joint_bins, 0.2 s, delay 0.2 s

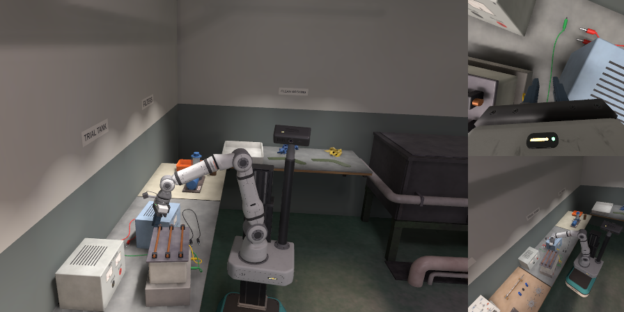R joints 70 8 105 5 50 -15, 250 -478 175, 16 -25 -95, -84 -54 0, 28. Torso joints 338. Base. Camera 1695 119 1048, -94 -14 -31, -16 99 4

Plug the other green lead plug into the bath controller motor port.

130 154 98 125 129 136 65 128 128 128 128
